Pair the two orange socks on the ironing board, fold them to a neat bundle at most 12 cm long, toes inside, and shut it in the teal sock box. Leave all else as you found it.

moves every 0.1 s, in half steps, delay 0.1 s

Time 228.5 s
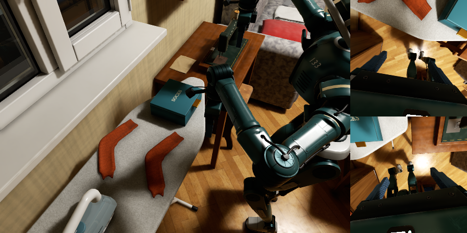C548 R568652500500600500530500595110e619608553 L530676401500600499530500595110e557635332

hold
B501501500
B502505498
B504509496
B506514495
B508519494
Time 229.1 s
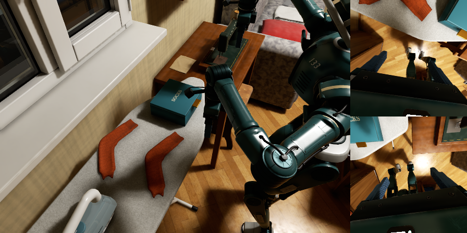C548 R567652499500600500530500595110e619608552 L529676400500600499530500595110e555635331

B510523492
B512527490
B513530489
B514532488
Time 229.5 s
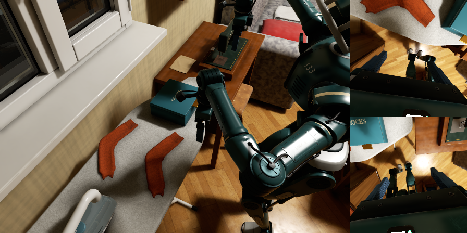C548 R562652493500600500533500595110e615608545 L521676395500600499533500595110e546635326

B515534487
B516536487
B516538486
B517538486
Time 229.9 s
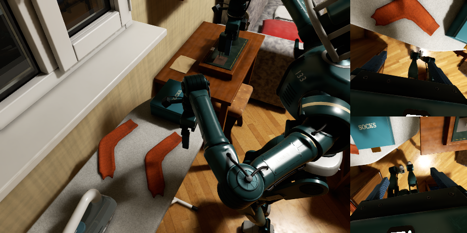C548 R554652485500600500536500593110e608608534 L510676388500600499536500593110e532635318

B517538486
B517537487
B516536487
B515534487
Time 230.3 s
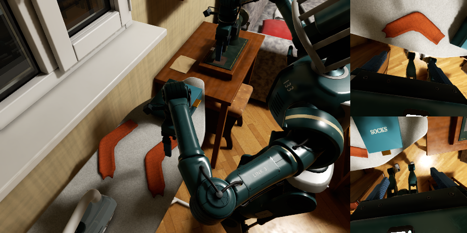C548 R544652475500600500540500592110e601608522 L496676380500600499540500592110e515635309

B513531488
B512528490
B511525491
B509522492
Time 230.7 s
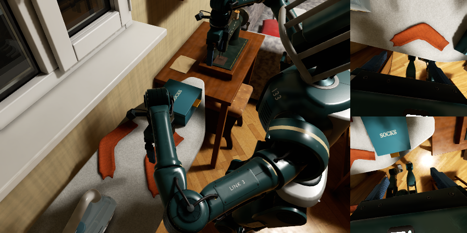C548 R536652467500600500543500590110e594608512 L485677374500600499543500590110e502635302

B507517494
B505512496
B504508497
hold
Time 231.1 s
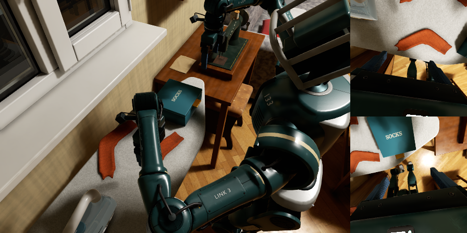C548 R531652463500600500545500589110e590608507 L478677371500600499545500589110e494635299

hold
hold
hold
hold
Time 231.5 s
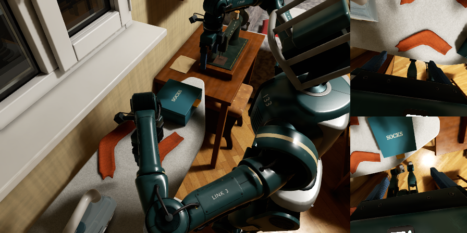C548 R531652463500600500545500589110e590608506 L477676371500600499545500589110e493635299

hold
R487508496502500504460 L494504501500498502460
R473520491505502507460 L486510502501494506460
R451536482507504511460 L474518503501488510460
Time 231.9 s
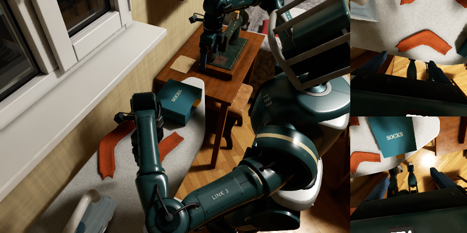C548 R530652462499600501545500589105e589608506 L477677371500600499545501590107e493635299

R433546476508504515460 L464524504501484512460
R420554472510504519460 L456530505502482514460
R416558470513506523466 L454532506500482518463
R413558468513506523500e437504463 L454530506500482518500
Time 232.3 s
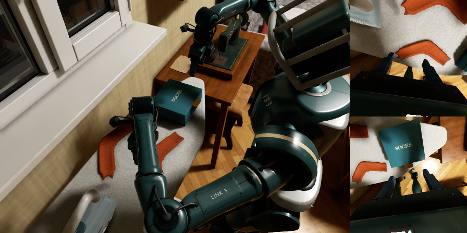C548 R517661458489599507548499588069e579609502 L470682372491600500535503594071e492636299

R413558468511506523500 L454530506502480518500
R413558468511506521500 L450532506502478518500
R413558468511506521500 L448536506502478518500
R413560466508506519500 L436544508506474515500
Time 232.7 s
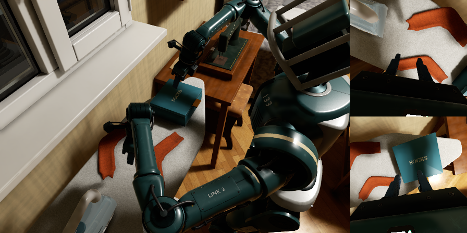C548 R498674452475595517552498585044e565611494 L460688373479598498520506598043e491639301

R413562464506504515500 L427552509510468515500
R411562465504504514500 L421558510510466515500
R409562465503506512500 L423556510510466513500
R409564465503506512500 L440544507509474509500
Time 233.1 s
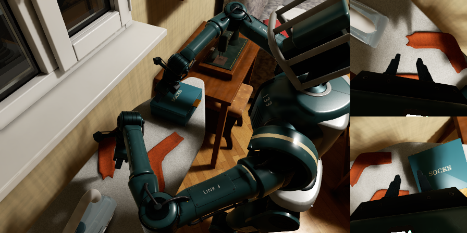C548 R480687445466591523555500583044e551619482 L445699375468595498497502600043e489644306

R411564463501506510500 L460528505507482505500
R415560464501506510500 L480512502
R422554469501506510500 L494504501500498502500
R441540477501504508500 L500500498500500502500
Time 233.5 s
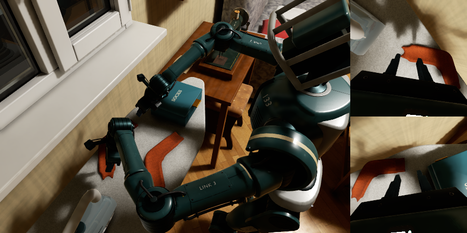C548 R461700438462588527559502580044e539631466 L436706377465594497483497599043e487647311

R460526485501502506500
R481512492
hold
hold
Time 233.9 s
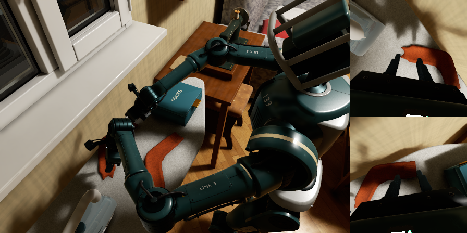C548 R452707434459587528561503579044e536638456 L436706376464593497483497599043e487647310

hold
hold
R495510507500502500500 L496512499
R490522515 L490526497500498500500
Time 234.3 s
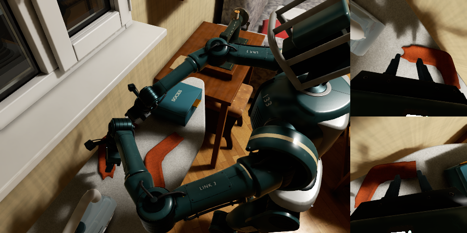C548 R452707434459587528561504579044e536638456 L436706376464593497483496599043e487647310

R485538524500504500500 L479544497500496500500
R483548528500508500500 L475552495500496500500
R483550524 L479554495
R486542520500504502500 L483544496500498500500
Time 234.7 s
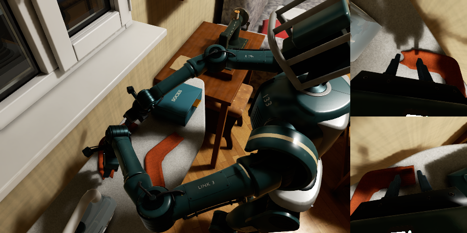C548 R449715440460587530564503576044e535644454 L431715375464593496481497598043e487650312

R491532511 L490534499
R497526504 L494526501
R498518502 L498520498e500502502
R496522502500500498500 L498522498e499500504
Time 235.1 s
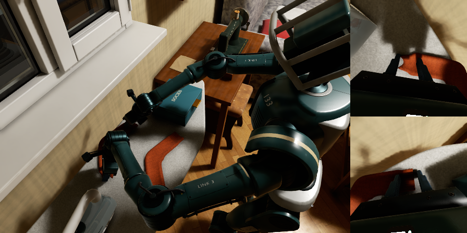C548 R447720442459586530565504576044e535649451 L430721375464593496480496598043e487653315

R496524502 L498524498
hold
hold
R496522500498500498460 L498522500502500498490
R494522499498500498460 L496522502502500498490
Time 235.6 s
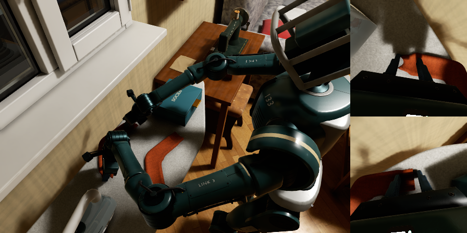C548 R447720442460586531565503576044e535650450 L430721375463593496480497598043e487652315

R492520497498500498460 L495520507502500498490
R491516491498500498463 L494516515502502498490
R493514493 L494514517502502500490
R495512495 L496512515500500500490
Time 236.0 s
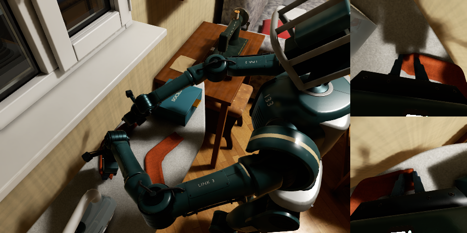C548 R446720440459586530565504576018e535651448 L429721376464593496480497598027e486652315

R496510497 L496510515500500500490
R495508495 L498508512500500498492
R495506493 L498506512500500498494
R495504493 L499504508
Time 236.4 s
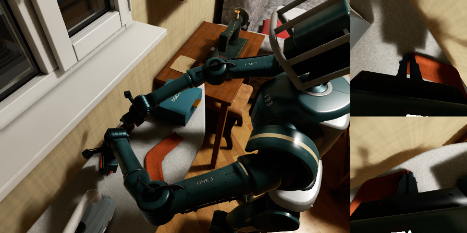C548 R445720439460586531566504575003e535652444 L429721379464593496480496598006e486653318

R497502492 L501502506
R501498492 L502498504500500500495
R507486493 L508486501
R513474492 L514472496
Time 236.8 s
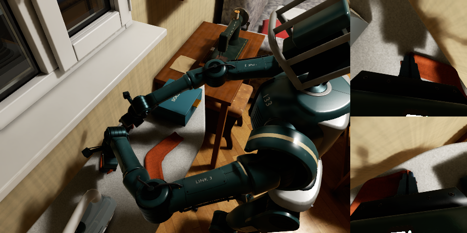C548 R444720438460587531566503575003e535652443 L429720380464593496480497598003e486652319

R519462490 L519460492
R521458487 L521458491
R515464492 L517466494
R509478495 L510476497
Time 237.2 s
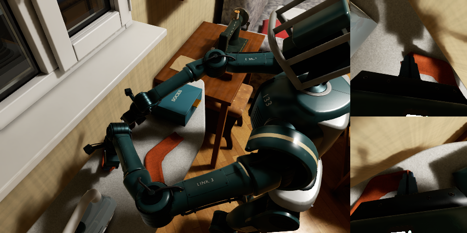C548 R447713436460586531565503576003e534644449 L432713378464593496480496598003e486649314

R506490497 L504490498
hold
L500500500
hold
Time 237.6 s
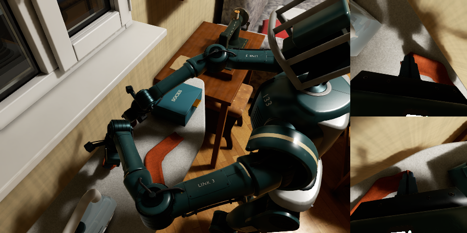C548 R449709435460587531566503575003e535642451 L434710378464593496480496598003e486648313

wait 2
R515488494498500496500 L515486494500502496500
R535472488495500493500 L533470488501502494500
R560452480491502489500 L554452479501500490500
R577444474488504483500 L571444473500500486500
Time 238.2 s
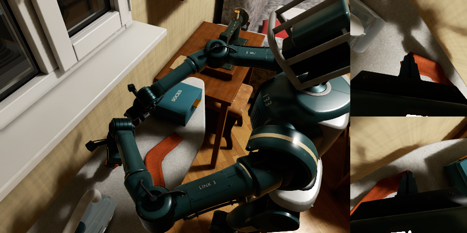C548 R454706433463589528566503575003e535639454 L438706376467594497481496598003e487647311

R587452471483506478500 L581452468502502480500
R585468471480506472500 L579468468503502477500
R570482477483504476500 L563482474502502480500
R550490484488504481500 L546490482500502484500
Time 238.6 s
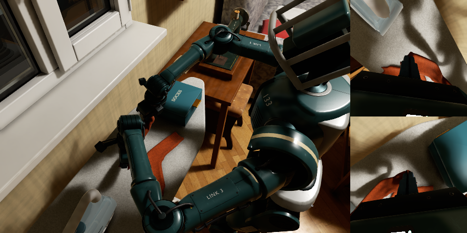C548 R471696426478596518569502573003e538630464 L454696369479598498481498598003e491643301

R527498491493502489500 L525496491501500490500
hold
hold
hold
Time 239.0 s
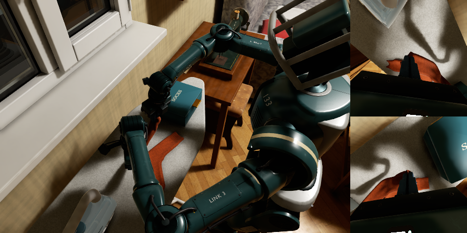C548 R476695425484598513570502572003e539630467 L459695368485599499481498598003e493642298

R500500500
hold
hold
hold
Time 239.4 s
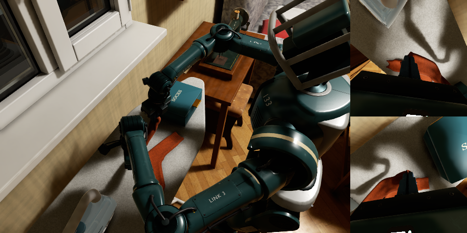C548 R476696425484598513569501572003e539630466 L459696368485599499481498598003e493642298

hold
hold
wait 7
R506510499 L504510500
R512522497 L510522497500502500500
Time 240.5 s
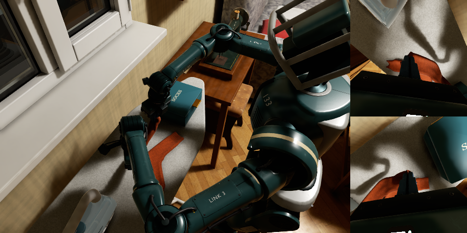C548 R476695425484598513569501572003e539630466 L459696368485599499481498598003e493642298

R522538495 L519538494
R529548492 L529548490500502500500
R539552491e503512512 L539552489
R545550488 L545548488
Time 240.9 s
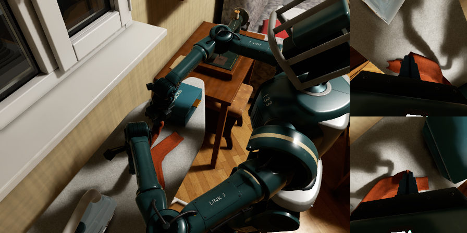C548 R480703423484598513569502572003e540632468 L462703366485599499482498598003e494645296

R547544488 L547544486
R547538486 L545540486e512502484
R541532489 L539532489e510502487
R533526490 L533524492
